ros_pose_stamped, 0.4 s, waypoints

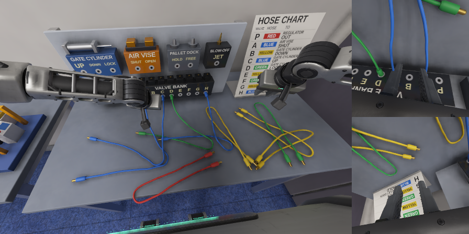R 449 -379 179, 47 -17 -87, 34 94 0, 30. L 503 49 99, 52 -10 -85, 20 98 0, 30. Base. Head -7 52. Camera 114 -9 512, 61 -8 -79, -12 -99 0
right_pose: {position: {x: 0.4490, y: -0.3792, z: 0.1786}, orientation: {x: 0.166, y: 0.951, z: -0.045, w: 0.255}}
right_gripper: {position: 0.0304}
left_pose: {position: {x: 0.5030, y: 0.0485, z: 0.0986}, orientation: {x: 0.097, y: 0.956, z: -0.026, w: 0.274}}
left_gripper: {position: 0.0304}
base: {forward: 0.0000, left: 0.0000, turn_left: 0.000}
head: {pan: -0.122, tilt: 0.907}

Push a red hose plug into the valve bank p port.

right_pose: {position: {x: 0.4491, y: -0.3793, z: 0.1784}, orientation: {x: 0.166, y: 0.952, z: -0.046, w: 0.255}}
left_pose: {position: {x: 0.3977, y: -0.0407, z: 0.0864}, orientation: {x: 0.331, y: 0.905, z: -0.093, w: 0.250}}
base: {forward: 0.0001, left: 0.0000, turn_left: 0.000}
head: {pan: -0.123, tilt: 0.904}
